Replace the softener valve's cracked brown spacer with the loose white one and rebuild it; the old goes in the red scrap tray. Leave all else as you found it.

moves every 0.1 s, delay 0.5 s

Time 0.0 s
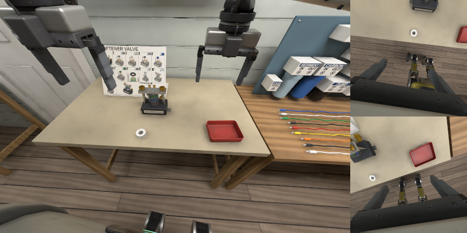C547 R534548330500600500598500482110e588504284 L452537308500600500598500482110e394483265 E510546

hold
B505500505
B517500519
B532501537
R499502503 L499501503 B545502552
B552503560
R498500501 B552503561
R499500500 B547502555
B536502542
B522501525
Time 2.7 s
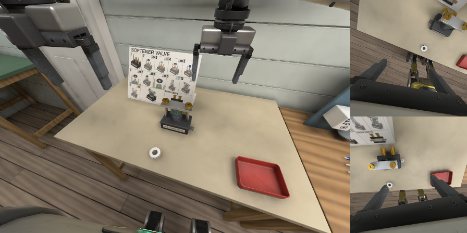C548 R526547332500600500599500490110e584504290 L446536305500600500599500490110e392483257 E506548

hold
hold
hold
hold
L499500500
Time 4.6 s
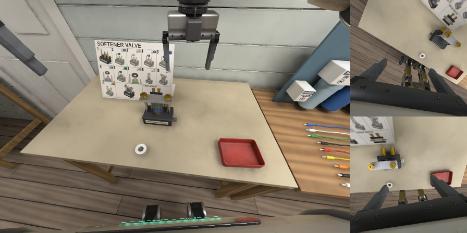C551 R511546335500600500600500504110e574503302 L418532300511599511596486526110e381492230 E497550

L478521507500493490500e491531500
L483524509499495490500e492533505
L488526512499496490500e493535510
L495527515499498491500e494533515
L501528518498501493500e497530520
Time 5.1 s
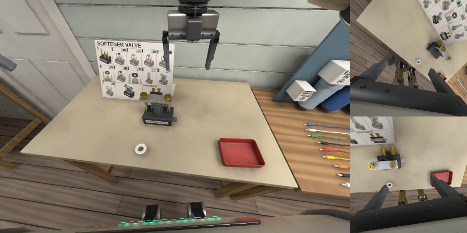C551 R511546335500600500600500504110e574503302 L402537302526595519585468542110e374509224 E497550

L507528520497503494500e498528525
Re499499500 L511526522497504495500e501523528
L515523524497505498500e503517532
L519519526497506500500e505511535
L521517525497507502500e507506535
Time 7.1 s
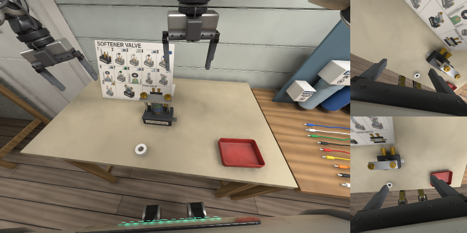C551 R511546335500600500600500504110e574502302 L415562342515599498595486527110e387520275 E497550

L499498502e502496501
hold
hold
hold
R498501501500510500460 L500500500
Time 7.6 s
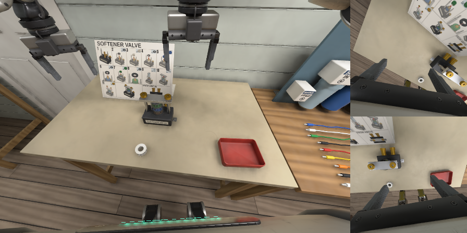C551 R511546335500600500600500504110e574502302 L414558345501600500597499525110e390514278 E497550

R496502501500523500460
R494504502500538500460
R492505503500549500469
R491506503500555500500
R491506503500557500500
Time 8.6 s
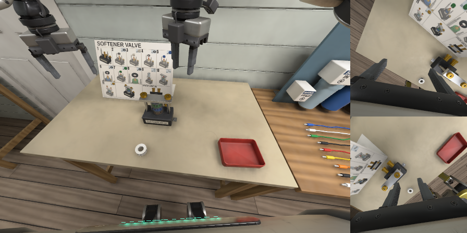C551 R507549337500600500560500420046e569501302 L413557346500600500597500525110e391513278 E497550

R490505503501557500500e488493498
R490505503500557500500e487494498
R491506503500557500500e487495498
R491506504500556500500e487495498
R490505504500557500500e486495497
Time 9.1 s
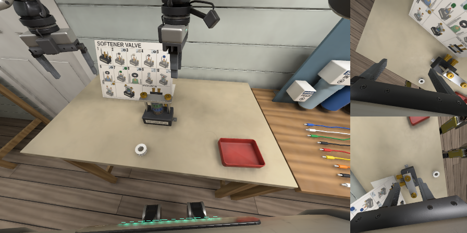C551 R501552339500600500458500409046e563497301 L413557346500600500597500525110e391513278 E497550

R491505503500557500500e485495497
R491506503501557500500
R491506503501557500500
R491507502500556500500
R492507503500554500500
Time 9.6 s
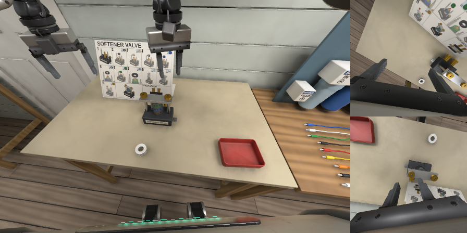C551 R496555341500600500400500494046e555494300 L413557346500600500597500525110e390513278 E497550

R494508502500549500500
R497510501500533500500
R499512500500515500500
R500509500500505500500
R500504500
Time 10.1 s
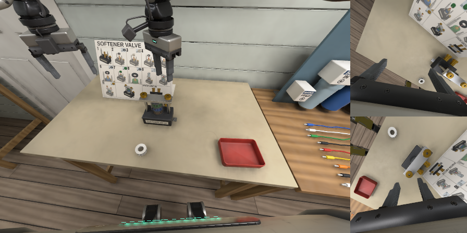C551 R491559342500600500446500584046e548492299 L413557346500600500597500525110e391513278 E497550

hold
hold
hold
R506506502500499500500
R511514504500498500500
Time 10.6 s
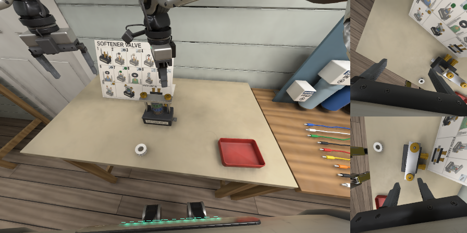C551 R490563342500600500475500597046e546493299 L413557346500600500597500525110e391513278 E497550

R509524503
R504531502
R501532501e503518509
R500529500
R501521500
R500513500
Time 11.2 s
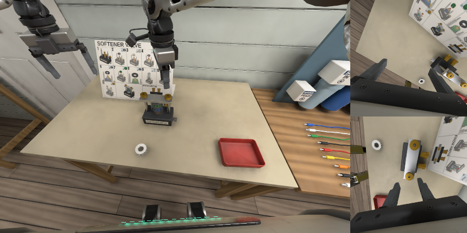C551 R493567344500600500474500596046e548495300 L413557346500600500597500525110e390513278 E497550

R500506500
R500503500
hold
hold
R500500500500500500460
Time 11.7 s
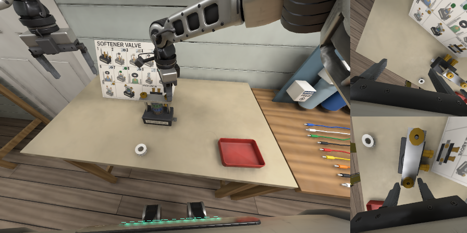C551 R494582344500600500474500596046e548502303 L413557346500600500597500525110e391513278 E497550

R500500500500500500460
R500499500500500500466
hold
hold
hold
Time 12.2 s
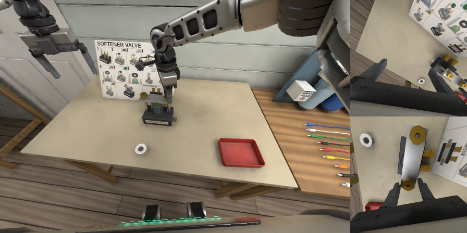C551 R494583344500600500474500596046e548502304 L413557346500600500597500525110e391513278 E497550

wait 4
R500498501500484500500
R500498501500466500500
R499498501500453500500
R499498501500445500500
R499498501500442500500
R499498501500441500500
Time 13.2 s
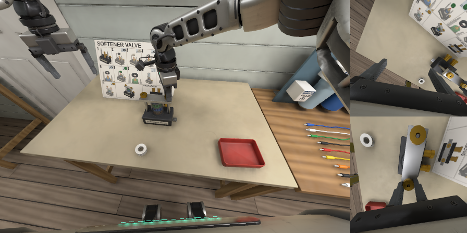C551 R494583344500600500465500593027e549503304 L413557346500600500597500525110e391513278 E497550

R499498500500440500500
R499498500500440500500
R499498500499441500500
R499498500499441500500e502505501
R499498500500441500500
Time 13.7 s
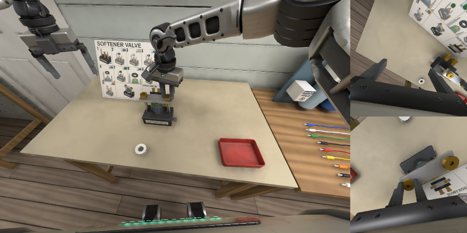C551 R494583344500600500402500520027e552508306 L413557346500600500597500525110e391513278 E497550

R499498500500441500500
R500498500500440500500
R500498499500440500500
R500498499500441500500
R500498500499441500500
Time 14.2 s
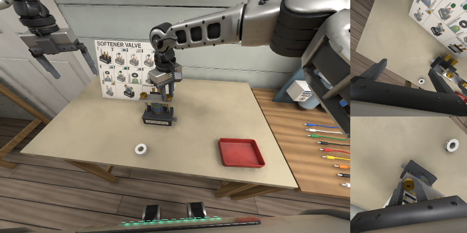C551 R494583344500600500439500421027e554512307 L413557346500600500597500525110e391513278 E497550

R500498500499441500500
R500498500500441500500e502502500
R501498500500440500500
R501498500500440500500
R501498500500441500500
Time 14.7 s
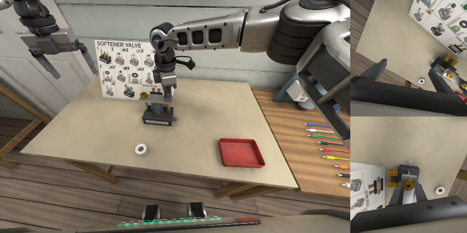C551 R494583343500600500545500411027e556516308 L413557346500600500597500525110e391513278 E497550

R501498500500443500500
R501498501500450500500
R501498501500460500500
R501498501500477500500
hold
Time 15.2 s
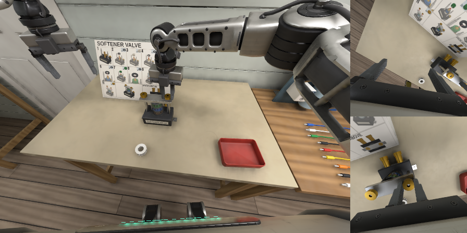C551 R494583343500600500600500502027e557519308 L413557346500600500597500525110e391513278 E497550

R500498501500499500500
hold
R500498501500500500511
hold
hold
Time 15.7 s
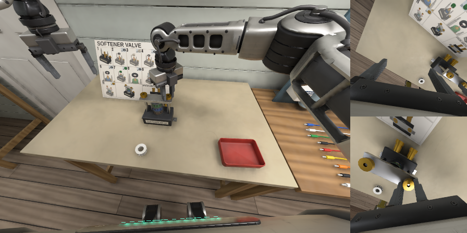C551 R494583343500600500582500558027e557520309 L413557346500600500597500525110e391513278 E497550

R500501499
R500501499500502500500
R500501499500510500500
R500500499500521500500e498495500
R500500499500537500500
R499500500500551500500
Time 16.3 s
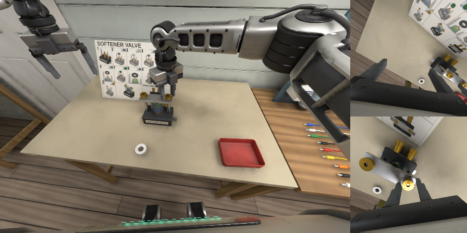C551 R494582344500600500581500558038e557520309 L413557346500600500597500525110e391513278 E497550

R499500500499556500500
R500500500499557500500
R500500500500558500500
R500500500500558500500e497492499
R500500500500557500500
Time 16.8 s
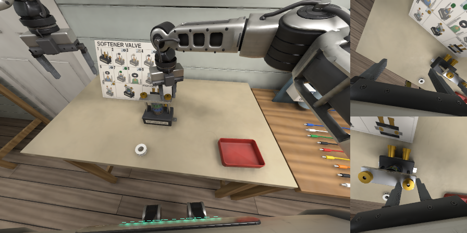C551 R494583343500600500600500508038e557519308 L413557346500600500597500525110e391513278 E497550

R500500501500557500500
R499500501500558500500
R500500500500558500500
R500500500500558500500
R500500501500558500500
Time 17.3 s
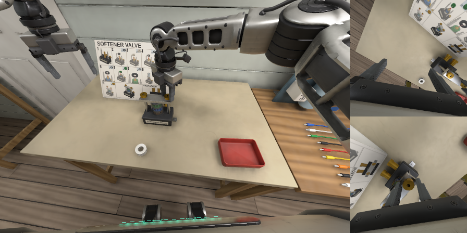C551 R494583344500600500554500416038e556515308 L413557346500600500597500525110e391513278 E497550

R500500500500557499500e494491498
R500500500500557499500
R500500500500558500500
R501500500500558500500
R500500500500557500500
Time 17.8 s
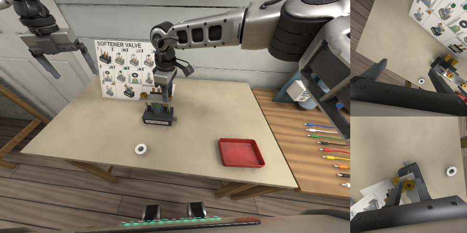C551 R494583344500600500449500414038e554513307 L413557346500600500597500525110e391513278 E497550

R500500500500557500500
R500500500500558500500e494489496
R500500500500555500500
R500499499500543500500
R500500499500529500462
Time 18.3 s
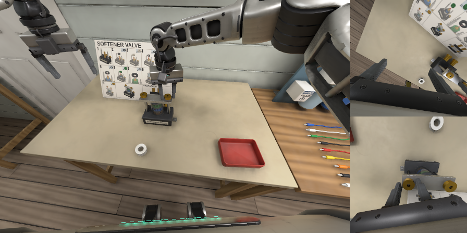C551 R494583344500600500400500505038e552509306 L413557346500600500597500525110e391513278 E497550

R500500500500514500500
hold
hold
R500500500500498500500
R500500500500490500500
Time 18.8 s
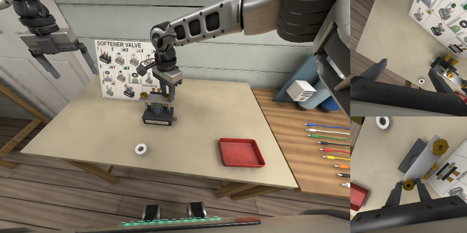C551 R494583344500600500440500580036e550504305 L413557346500600500597500525110e391513278 E497550

R500500500500478500500
R500500500500462500500
R500500500500448500500
R500500500500442500500
R500500500500441500500
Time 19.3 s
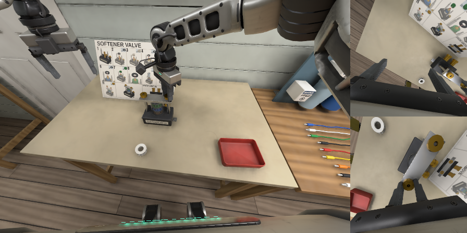C551 R494583344500600500437500578027e550504305 L413557346500600500597500525110e391513278 E497550

R500500500500441500500
R500500500500441500500
R500500500500441500500e502504501
R500500501500441500500
R500500501500441500500
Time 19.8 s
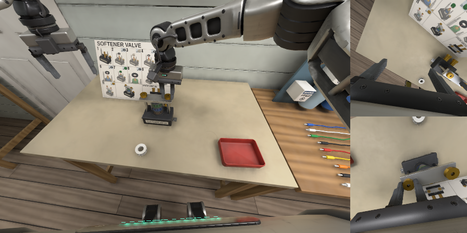C551 R494583344500600500400500496027e553509306 L413557346500600500597500525110e391513278 E497550

R500500501500441500500
R500500501500441500500
R500500501500441500500
R501500501500440500500
R500500501500440500500
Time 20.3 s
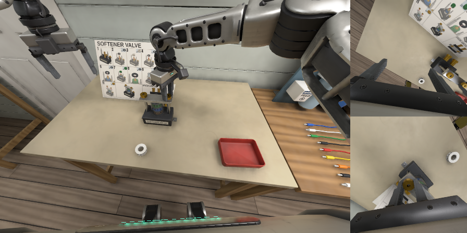C551 R494583344500600500460500408027e554513307 L413557346500600500597500525110e391513278 E497550

R500500501500441500500e500503501
R500500501500441500500
R500500501500441500500
R500500501499441500500
R500500501499441500500
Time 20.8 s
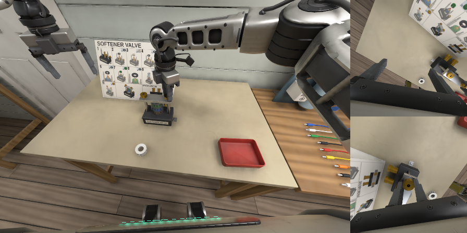C551 R494583344500600500565500424027e556517308 L413557346500600500597500525110e391513278 E497550

R500500501500443500500
R500500501500455500500
R500500501500470500500
R500500501500485500500
hold
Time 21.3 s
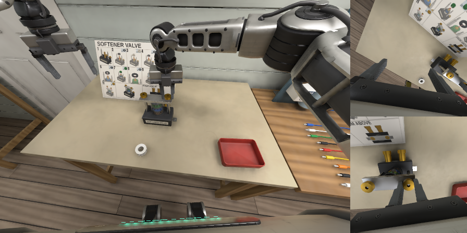C551 R494583344500600500597500526027e556520309 L413557346500600500597500525110e390513278 E497550

hold
R500500501500500500511
hold
hold
hold
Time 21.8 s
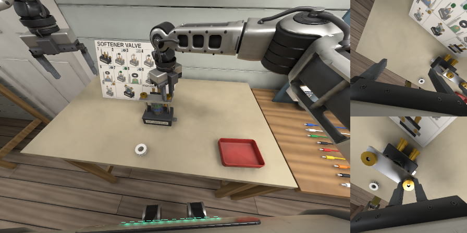C551 R494583344500600500573500568027e557521309 L413557346500600500597500525110e390513278 E497550

R500500499500503500500
R500500500500516500500
R500500500500532500500e499494499
R500500500500545500500
R500500500500554500500
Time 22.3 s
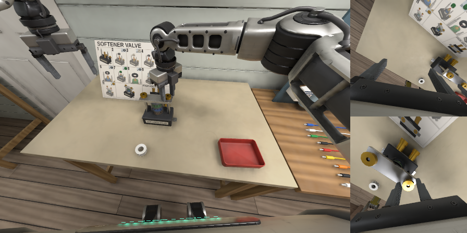C551 R494583344500600500573500569038e557521309 L413557346500600500597500525110e391513278 E497550

R500500500500559500500
R500500500500559500500
R500500500500559500500
R500500500500559500500
R500500500500559500500e499491498
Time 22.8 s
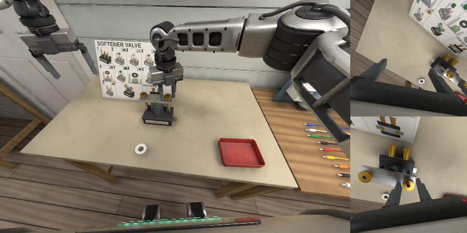C551 R494582344500600500599500510038e556519308 L413557346500600500597500525110e391513278 E497550

R500500500500559500500
R500500499500559500500
R500500500500559500500
R500500500500559500500
R500500500501560500500
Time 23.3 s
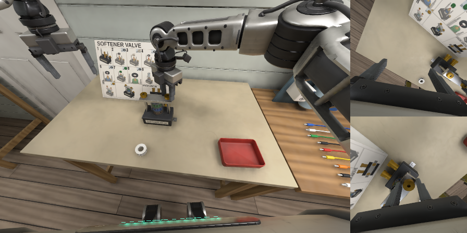C551 R494583344500600500553500415038e555516308 L413557346500600500597500525110e391513278 E497550

R500500500500560500500
R500499500500559500500e494490498
R500500500500559500500
R500500500500559500500
R500500499500559500500
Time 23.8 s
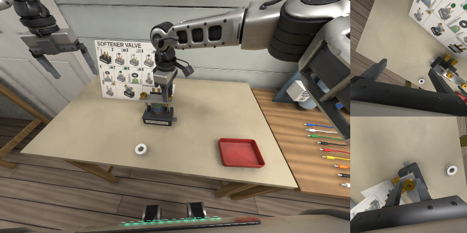C551 R494583344500600500446500416038e555513307 L413557346500600500597500525110e391513278 E497550

R500499500500559499500
R500500500500559500500
R500500500500559500500
R500500500500559500500e492489496
R499500500500558500500
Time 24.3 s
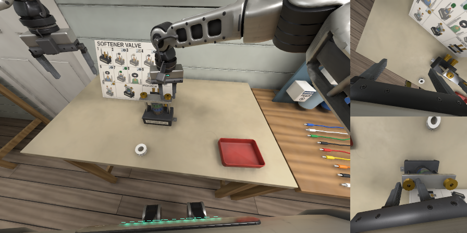C551 R494583344500600500401500512038e553508306 L413557346500600500597500525110e390513278 E497550

R500500500500550500500
R500500500500539500462
R500500500500522500500
hold
R500500500500501500500
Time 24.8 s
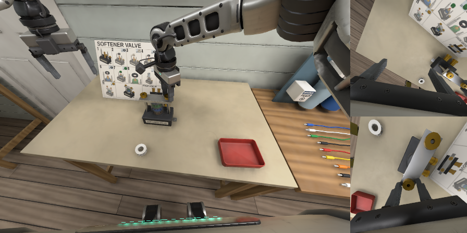C551 R494583344500600500467500594038e549503304 L413557346500600500597500525110e391513278 E497550

R500500500500498500500
R500500500500484500500
R500500500500468500500
R500500500500454500500
R500500500500445500500
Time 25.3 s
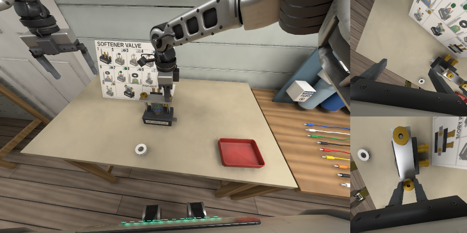C551 R494583344500600500503500600027e548501303 L413558346500600500597500525110e391513278 E497550

R500500501500442500500
R500500501500441500500
R500500501500441500500
R500500501500441500500
R500500501500441500500e503505501
